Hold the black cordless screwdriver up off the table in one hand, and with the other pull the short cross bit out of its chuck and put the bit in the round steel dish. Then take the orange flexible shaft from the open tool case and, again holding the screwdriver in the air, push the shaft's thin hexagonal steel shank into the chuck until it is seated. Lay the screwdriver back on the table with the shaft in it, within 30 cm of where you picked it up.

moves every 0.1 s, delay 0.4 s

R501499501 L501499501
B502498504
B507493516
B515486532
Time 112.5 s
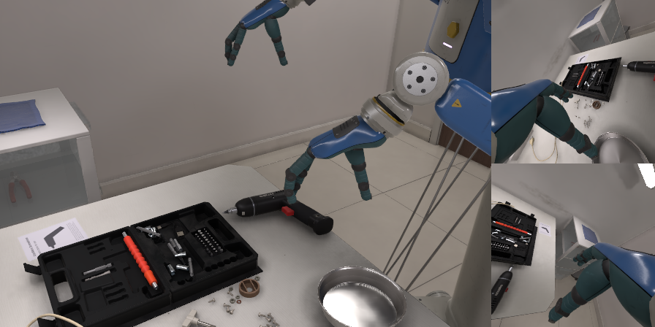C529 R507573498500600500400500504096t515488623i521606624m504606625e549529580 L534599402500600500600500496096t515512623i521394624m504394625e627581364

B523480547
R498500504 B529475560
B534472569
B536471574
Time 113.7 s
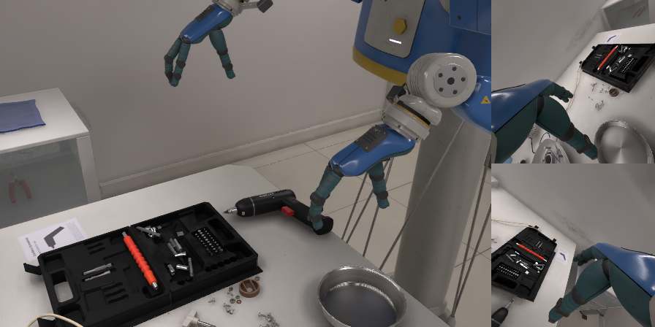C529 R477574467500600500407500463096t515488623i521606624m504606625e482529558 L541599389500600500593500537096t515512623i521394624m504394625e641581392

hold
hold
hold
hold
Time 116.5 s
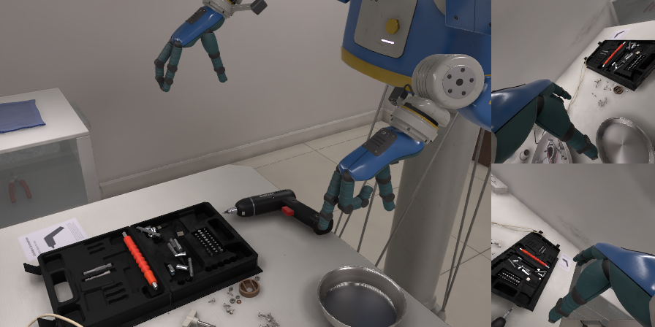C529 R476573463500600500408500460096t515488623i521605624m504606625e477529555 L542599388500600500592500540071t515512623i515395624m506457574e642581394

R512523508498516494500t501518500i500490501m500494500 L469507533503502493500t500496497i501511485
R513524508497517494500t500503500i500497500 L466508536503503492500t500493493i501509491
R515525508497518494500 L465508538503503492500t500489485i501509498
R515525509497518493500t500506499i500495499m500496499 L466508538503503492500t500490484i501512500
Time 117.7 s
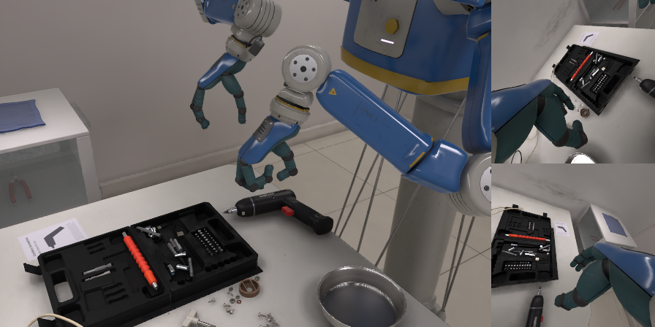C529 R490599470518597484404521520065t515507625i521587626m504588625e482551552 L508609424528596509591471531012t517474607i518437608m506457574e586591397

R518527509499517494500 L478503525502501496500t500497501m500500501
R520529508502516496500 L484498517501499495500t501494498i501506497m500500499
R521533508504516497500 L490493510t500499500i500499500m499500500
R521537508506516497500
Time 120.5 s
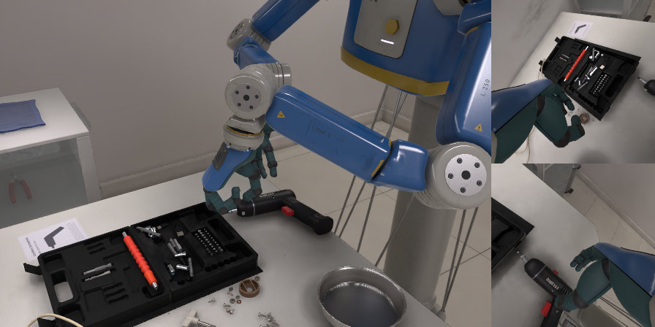C529 R513637480520586452468552579066t515506624i521587626m504588625e504580564 L499615415541590515587456524005t518468606i518438608m506457574e577587395

hold
L501498501
R501497501 L501497501
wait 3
R501504496501500500500t500502500
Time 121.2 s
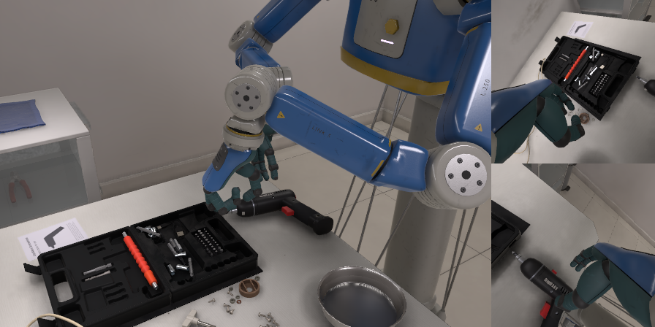C529 R514637481520586452469552580066t515506624i521587626m504588625e505580564 L499615415541590515587456524005t518468606i518438608m506457574e577587395

R502509492503500501500t500508500i500496500m500498500
R503516487505500503500t500502500i500498500m500497500
R503521484506501504500t500509500i500495500m500496500e501510471
R504523485507501503500t500498500i500501500m500499500e502509471
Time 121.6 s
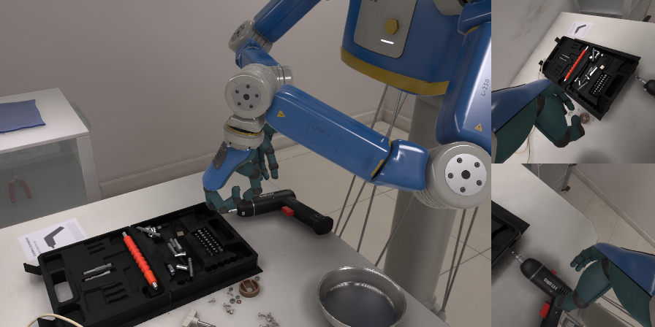C529 R514637480520586453470551580066t515507624i521587626m504588625e505580564 L499615416541590515587456524005t518468606i518438608m506457574e577587395

R504521487506500502500i500501500e503508474
R504515492504500502500e503506482
R503509496502500502500
R502504499
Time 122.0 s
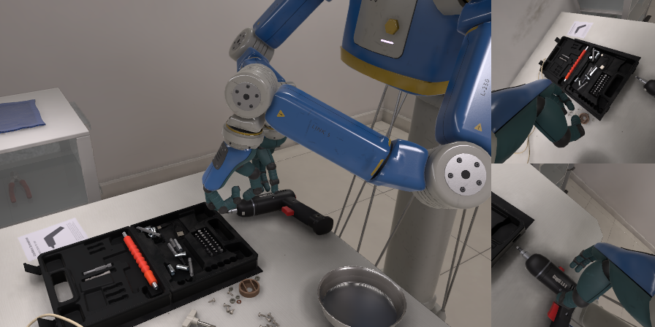C529 R514646475516590459468544584055t515513624i521583626m504584625e505584553 L499615416541590515587456524005t518468606i518438608m506457574e577587395

hold
hold
Rt500506500i500495500m500495500
hold
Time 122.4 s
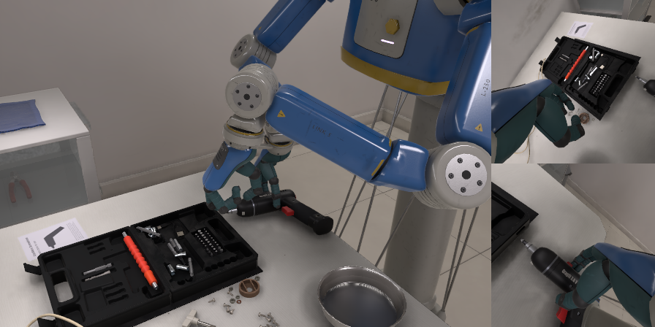C529 R515650473513592464467539586060t515509624i521584625m504585625e506586548 L500615416541590514587456524005t518468606i518438608m506457574e577587395

Ri500495500m500495500 L501499500
Rt500504500i500495500m500495500
Rt500504500i500495500m500495500
Rt500504500i500496500m500495500
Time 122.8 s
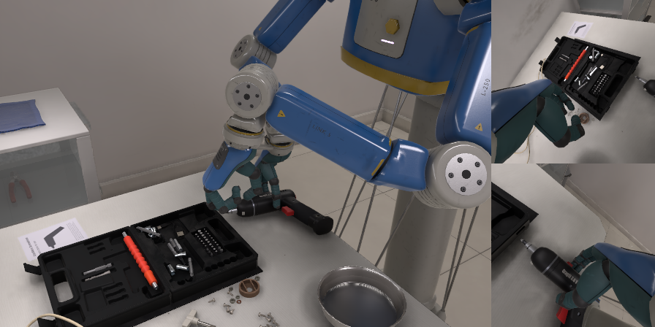C529 R515650473513592464467538586052t515513624i521579625m504581625e506586548 L500615416541590515587456524005t518468606i518438608m506457574e577587395

Rt500504500i500501500m500495500
Rt500499500m500495500
Rt500504500i500497500m500499500
Rt501515498i500490499m500496499
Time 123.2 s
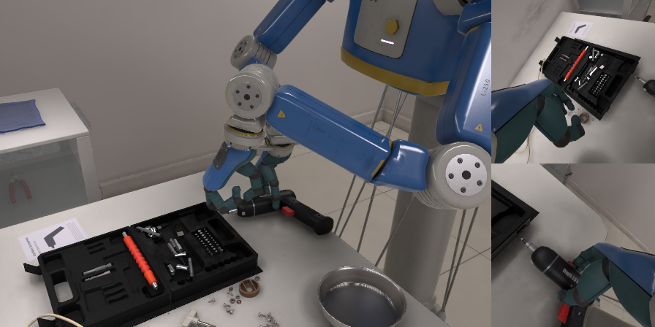C529 R515651473514592463467539586042t515517624i521574625m504575625e506586548 L500615416541590515587456524005t518468606i518438608m506457574e577587395

Rt502526494i500485497m500493498
Rt502528493i499484496m500492497
Rt502529492i499482495m500490497
hold
hold
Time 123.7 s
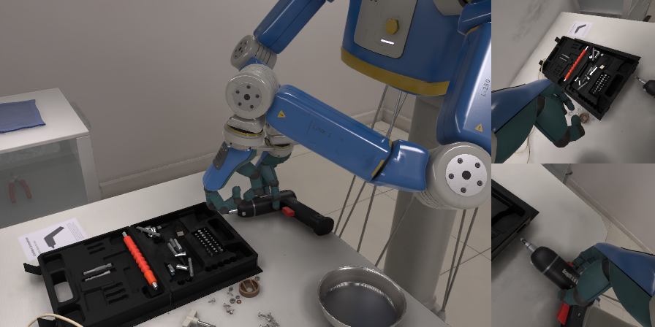C529 R515651472514592463467539586039t515518624i521572625m504573625e506586548 L500615415541590515587456524005t518468606i518438608m506457574e577587395

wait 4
R501500501
hold
hold
Re509507500
R500500500e525518503
R501500500e538526504
Re545527502
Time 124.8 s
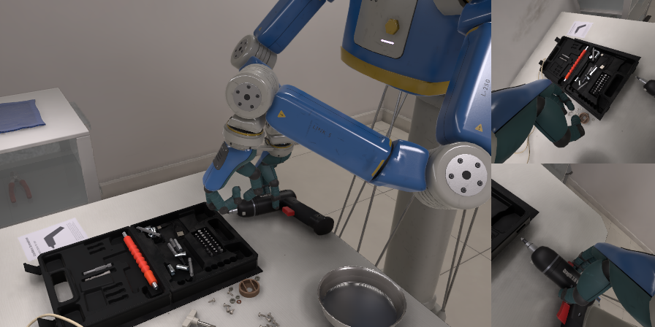C529 R515651473514592463467540586038t515519624i521572625m504573625e507586548 L500615415541590515587456524005t518468606i518438608m506457574e577587395

Re547525499
Re548522496
Re548519492
Re549516489
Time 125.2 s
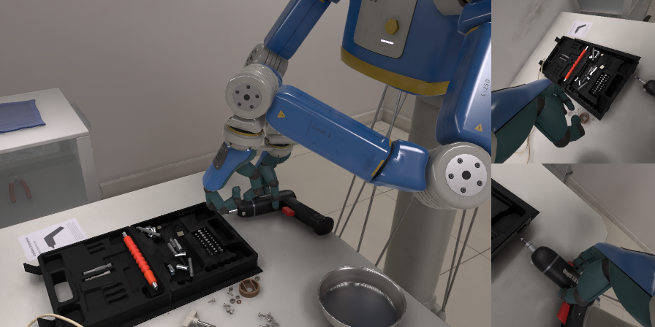C529 R515651472514592463467540586038t515519624i521572625m504573625e519594550 L500615416541590515587456524005t518468606i518438608m506457574e577587395

Re548513486
Re548510483
Re547507480
R500496501500500500500
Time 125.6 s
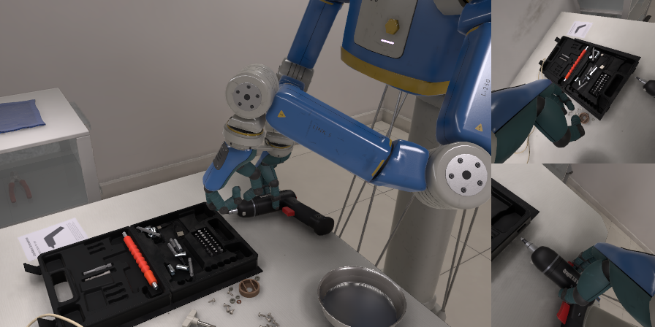C529 R515651472514592463467540586038t515519624i521572625m504573625e538602548 L500615415541590515587456524005t518468606i518438608m506457574e577587395

R500491502498499499500
R498483502497497500500
R497476502496495500500
R495474503498491502500e500500499
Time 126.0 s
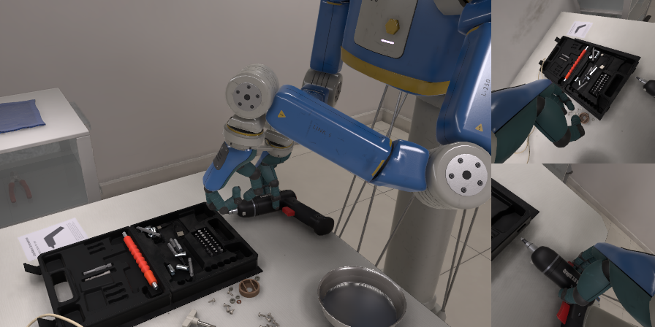C529 R516650473515592463467540586038t515519624i521572625m504573625e555605542 L500615415541590515587456524005t518468606i518438608m506457574e577587395

R492477504501488504500e515500489
R490482505505487506500e517500485
R489485504507486508500e508500490
R488486505508485509500e496500498
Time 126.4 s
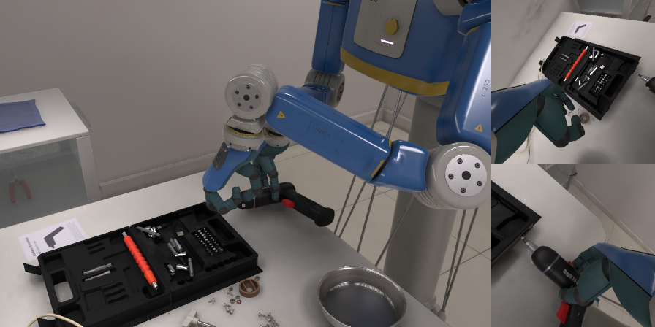C529 R514643473517590461461543582038t515519624i521572625m504573625e554605543 L500615415541590515587456524005t518468606i518438608m506457574e577587395

R487486505507484509500e490500503
R488487505507485509500e486500506
R488487505507485509500e483499509
R489487505508485509500
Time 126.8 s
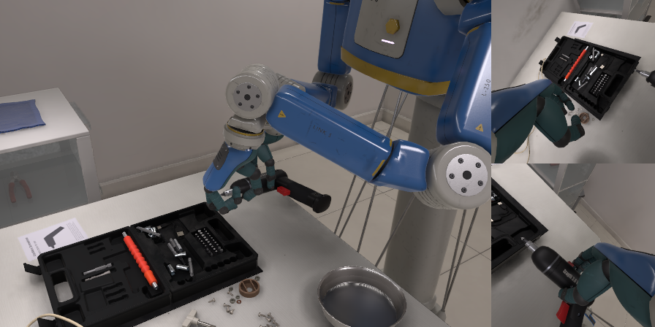C529 R509637475514595472442531575038t515519624i521572625m504573625e558605539 L500615415541590515587456524005t518468606i518438608m506457574e577587395

R488486506508484509500
R488487506507484509500
R488487505507485509500
R489487505507485508500
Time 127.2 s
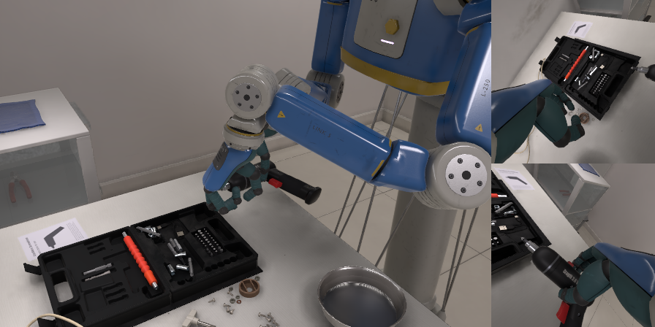C529 R504633477507599485424515563038t515519624i521572625m504573625e552605543 L500615415541590515587456524005t518468606i518438608m506457574e577587395

R489487506507485508500 L501498502
R489487506507485509500 L499498506
R489487505507486510500 L498498511
R491488504505487511500 L496498518499500500500
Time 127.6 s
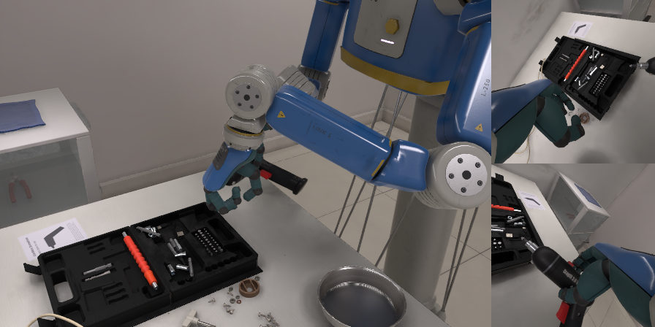C529 R499628480496600496411499546038t515519624i521572625m504573625e543603548 L500615415541590515587456524005t518468606i518438608m506457574e577587395

R492489503503488513500 L494497524
R494490503502489515500e500497518 L492497528
R494490502500490516500e509499517 L493497529499500501500
R495491502500490516500e507498518 L493498529
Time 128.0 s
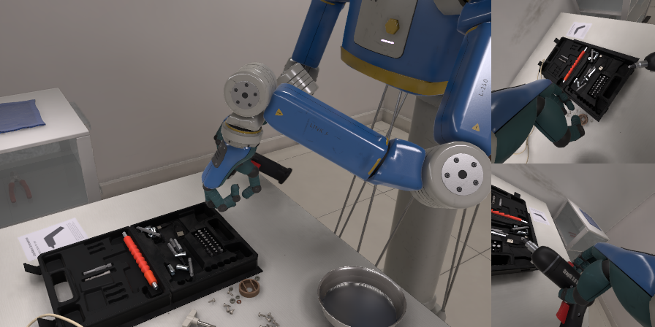C529 R493624481482598503405482526038t515519624i521572625m504573625e536601554 L499615419541590514587456524005t518468606i518438608m506457574e575587396

R495491501499490517500e497494519 L493497528499500501500
R495492501499491517500e492491519 L493498526499500500500
R494492501499491516500 L493498525499500500500
R494492502500490516500 L495498521
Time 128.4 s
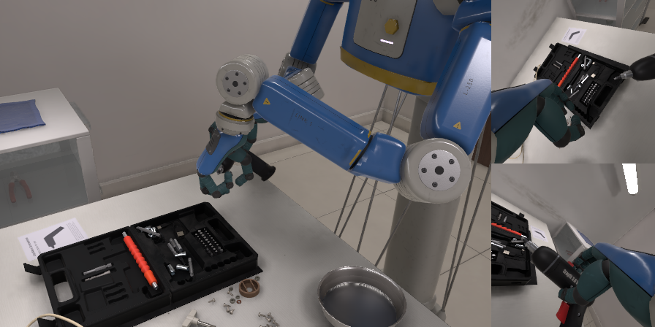C529 R490620482461592500409461512038t515519624i521572625m504573625e537599562 L495614430541590513587457524005t518468606i518438608m506457574e570588402

R494492502500490517500 L498498514
R495492501500490517500 L500498507
R495491501500491517500
R495492500500491516500
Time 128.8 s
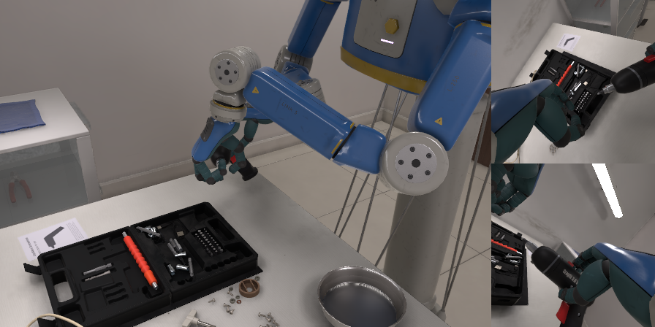C529 R486617482441581493419441501038t515519624i521572625m504573625e534596570 L492614440541590512587457525005t518468606i518438608m506457574e565588407

R494492500500491515500
R496494497500492513500e487492506
R499495494500494510500
R502496492500496506500
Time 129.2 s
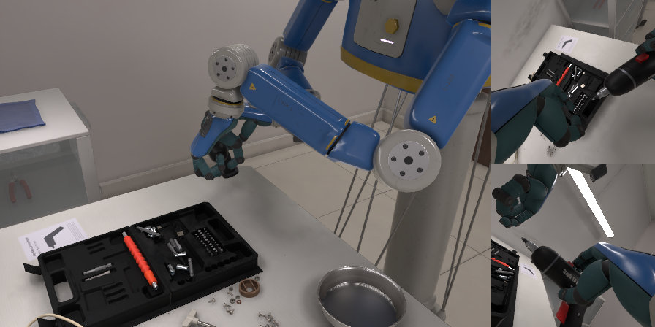C529 R483614482425565484436424491038t515519624i521572625m504572625e530592576 L492614442541590512587457525005t518468606i518438608m506457574e564588408

R502496492
R502497495500500501500
hold
R502498500
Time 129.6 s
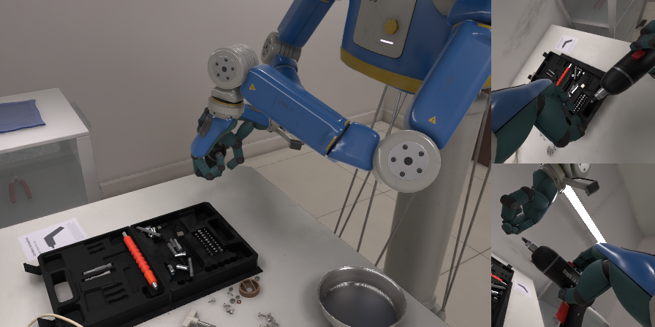C529 R481612480419553477449415486038t515519624i521572625m504572625e527590577 L492614442541590512587457525005t518468606i518438608m506457574e564588408

hold
hold
hold
hold
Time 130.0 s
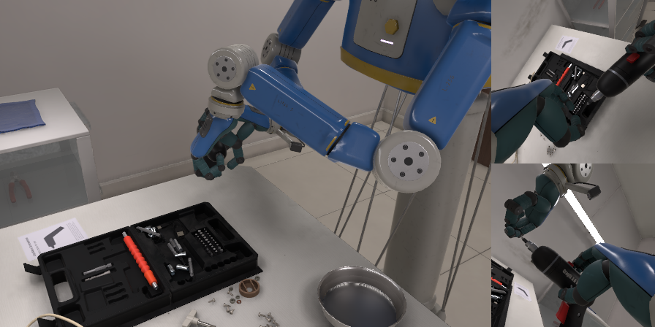C529 R481612479418553477449415486038t515519624i521572625m504572625e527590575 L492614442541590512587457525005t518468606i518438608m506457574e564588408

hold
R502497500
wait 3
L501498503
L500498508
L498498514
L497499517e491495503
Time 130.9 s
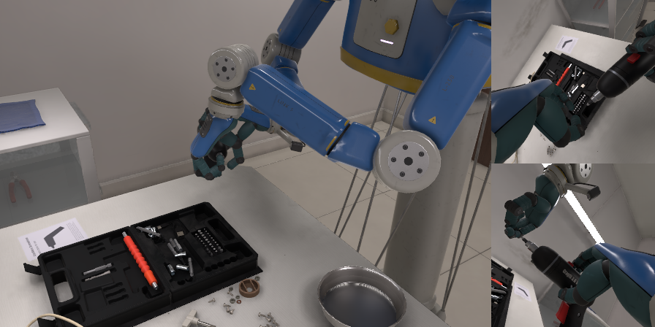C529 R482612479418553477449415486038t515519624i521572625m504572625e527590575 L492614442541590512587457525005t518468606i518438608m506457574e564588408

L497499517e490493500
L498499514e491493499
L499498510
L500498505
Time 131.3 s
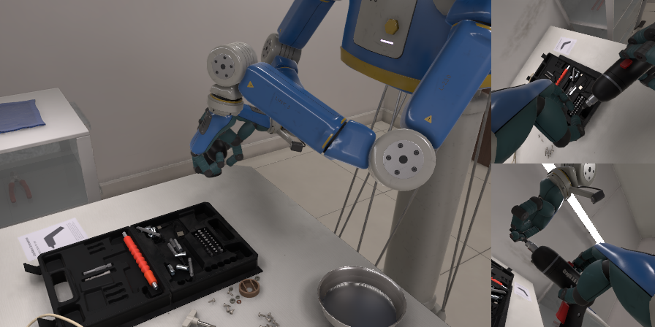C529 R482612479418553477449415486038t515519624i521572625m504572625e527590575 L491614447541590512587457525005t518468606i518438608m506457574e562588410

hold
hold
L501499500
hold
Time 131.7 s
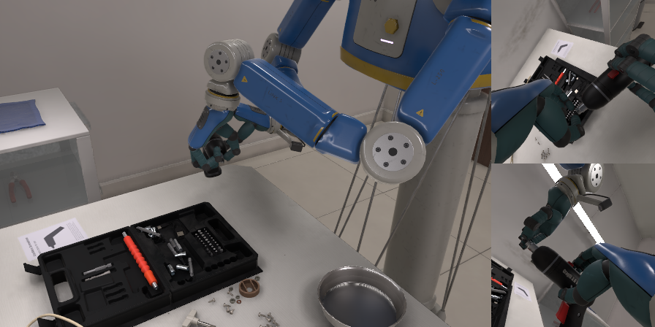C529 R481612479418553477449415486038t515519624i521572625m504572625e527590575 L489614451541590512587457525005t518468606i518438608m506457574e559586410

hold
Lt500495500i500505500
hold
Li501505500
Li501505500
Li501505500
Lt500500498i500503498
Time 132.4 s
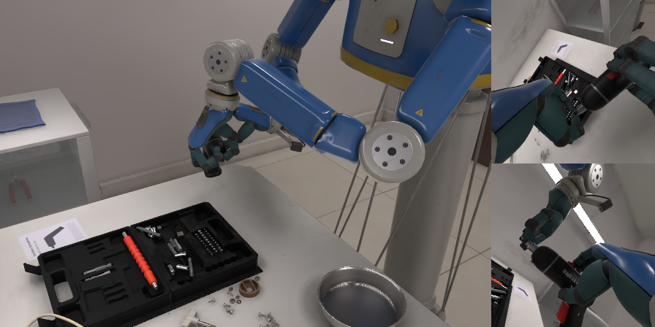C529 R481612479418553477449415486038t515519624i521572625m504572625e527590575 L489614451541590512587457525000t518464606i518441608m506457574e559586410

Lt501494495i501507494m501500497
Lt501493495i501507494
Rt501529492i500483496 Lt501492496i501508496m500500497
Lt501492496m500500497
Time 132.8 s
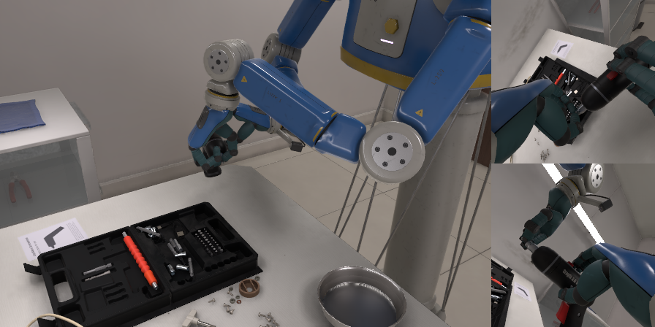C529 R481612479418553477449415486038t515519624i521572625m504572625e527590575 L489614451541590512587457525000t517463606i519446608m506457574e559586410

Lt501491496i502509496m500500497
Lm500500497
Lt501490495i502509495m500500497
hold
